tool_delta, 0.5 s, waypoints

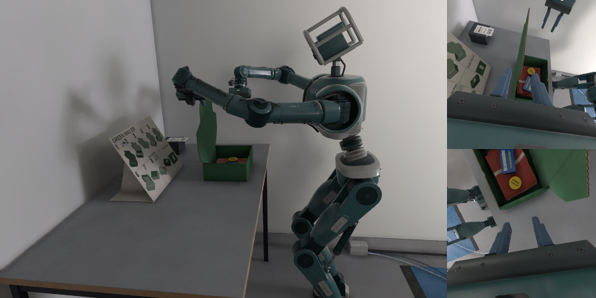R 59 353 1752, -12 94 -32, -93 0 36, 41. L -121 241 1428, 16 57 80, 98 0 -20, 36. Base. Camera 600, -2 30 95, 100 5 0

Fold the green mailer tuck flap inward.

R476552445505519491500 L500500500 B500500500
